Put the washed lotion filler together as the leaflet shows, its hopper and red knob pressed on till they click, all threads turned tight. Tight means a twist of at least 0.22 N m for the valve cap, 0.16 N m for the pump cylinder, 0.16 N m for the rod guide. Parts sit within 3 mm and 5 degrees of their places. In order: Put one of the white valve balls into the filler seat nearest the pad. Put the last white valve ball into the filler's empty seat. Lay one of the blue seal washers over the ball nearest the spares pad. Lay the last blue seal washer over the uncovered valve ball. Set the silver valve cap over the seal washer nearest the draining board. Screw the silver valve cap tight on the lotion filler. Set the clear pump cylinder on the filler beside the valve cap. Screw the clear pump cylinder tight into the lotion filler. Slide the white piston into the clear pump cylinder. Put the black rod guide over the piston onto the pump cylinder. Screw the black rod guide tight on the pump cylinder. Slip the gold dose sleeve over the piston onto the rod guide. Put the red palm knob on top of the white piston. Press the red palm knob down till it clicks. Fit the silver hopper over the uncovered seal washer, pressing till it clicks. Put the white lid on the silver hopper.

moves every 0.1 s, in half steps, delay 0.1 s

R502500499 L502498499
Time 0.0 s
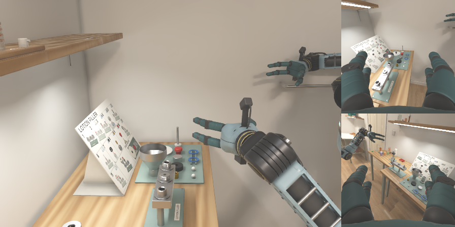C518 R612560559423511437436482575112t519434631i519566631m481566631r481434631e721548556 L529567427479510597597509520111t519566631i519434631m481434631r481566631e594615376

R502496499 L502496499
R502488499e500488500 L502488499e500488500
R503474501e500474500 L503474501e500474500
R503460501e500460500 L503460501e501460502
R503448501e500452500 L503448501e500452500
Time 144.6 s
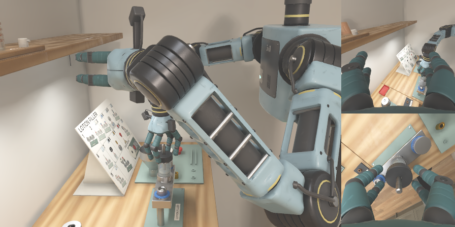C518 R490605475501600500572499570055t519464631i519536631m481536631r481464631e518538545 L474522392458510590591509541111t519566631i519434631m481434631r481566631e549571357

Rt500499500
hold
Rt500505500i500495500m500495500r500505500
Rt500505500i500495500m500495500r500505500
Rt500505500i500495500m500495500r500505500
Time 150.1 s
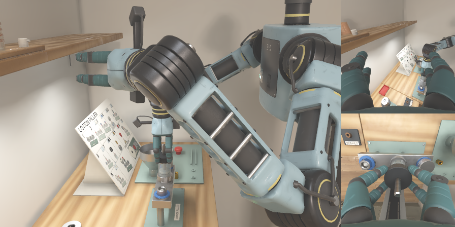C518 R490606475500600500503500600036t519474630i519526630m481527630r481473630e526562542 L474522392458510590591509541111t519566631i519434631m481434631r481566631e549571357

R501500502500448500500t500497500i500503500m500503500r500497500
R501500502500406500500t500496500m500503500r500497500
R501500502498376501500e486470509
R501498502498366501500t500499500i500501500
R504498503498364501500r500499500
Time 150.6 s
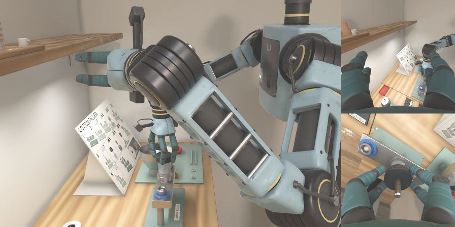C518 R490607475501600500446501584043t519470630i519529631m481530631r481470631e525559542 L474522392458510590591509541111t519566631i519434631m481434631r481566631e549571357

R504498503500366500500
R504498503500366500500i500502500m500501500
R503498501498366501500t500499500e489474505
R503500501498364501500i500502500
R501498502498364501500t500499501m500501500
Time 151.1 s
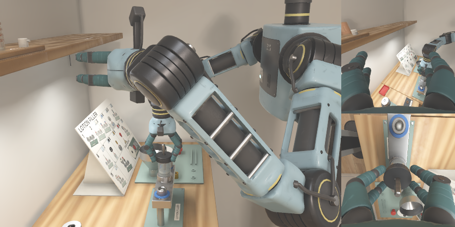C518 R490606475500600500400500493045t519469630i519531631m481531631r481469631e522553544 L474522392458510590591509541111t519566631i519434631m481434631r481566631e549571357

R502498504500364500500t500499501r500499500
R502498504500366500500
R504498503500366500500e491476500
R503498501500366500500
R503498501500364500500
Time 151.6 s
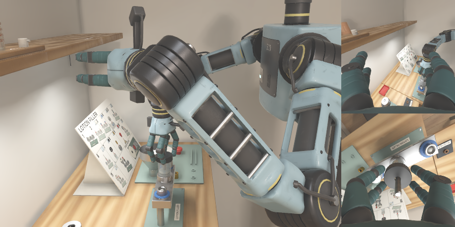C518 R490606475500600500459500409047t519468631i519531631m481531631r481468631e521548545 L474522392458510590591509541111t519566631i519434631m481434631r481566631e549571357

R503500501500364500500
R501498502498364501500
R501498502498366501500e494480501
R502498504500366500500
R504498503501366502500
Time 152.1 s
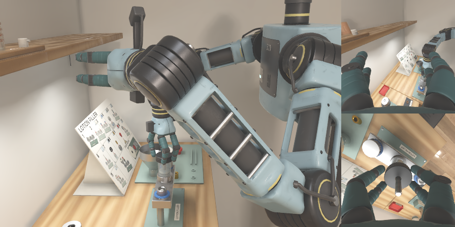C518 R490606475500600499561499420047t519468631i519531631m481531631r481468631e519544545 L474522392458510590591509541111t519566631i519434631m481434631r481566631e549571357

R503498501500364500500
R503500501498372501500
R501500502498412501500
hold
hold
